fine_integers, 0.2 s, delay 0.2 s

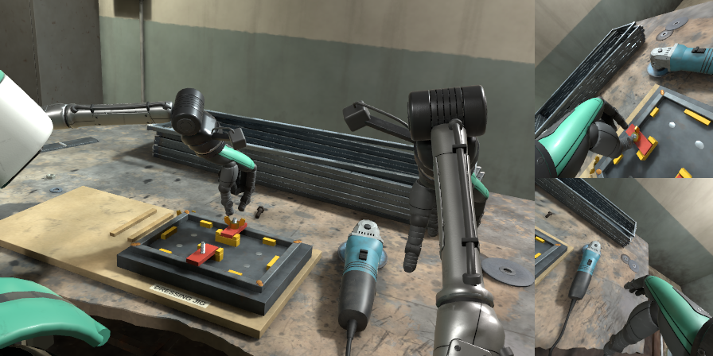R 609 -346 203, 0 1 -100, 100 5 0, 96, tips 15 -12 123, 21 106 124, 4 106 125, -13 107 122, -28 104 102. L 698 40 107, 0 -1 -100, -99 13 0, 6, tips 15 -32 125, 16 -62 125, 7 -44 74, -10 -40 66, -21 -39 60. Base. Camera 6 -509 500, 77 53 -35, 59 -80 7
60897,-34641,20323,-21626,-22627,-141,9600,1496,-1205,12306,2111,10566,12424,395,10633,12532,-1254,10670,12162,-2814,10438,10222,69836,4046,10662,20714,-23503,103,584,1502,-3194,12472,1555,-6169,12511,653,-4388,7433,-956,-4020,6572,-2141,-3934,5953,0,0,0

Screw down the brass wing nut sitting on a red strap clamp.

60895,-34632,20326,-21627,-22627,-140,9600,1492,-1200,12307,2112,10562,12425,393,10631,12533,-1256,10666,12164,-2814,10435,10224,69274,3725,8761,19581,-24467,49,605,1498,-3189,12473,1508,-6230,12536,646,-4382,7384,-960,-4031,6529,-2111,-3946,5926,-3,0,0
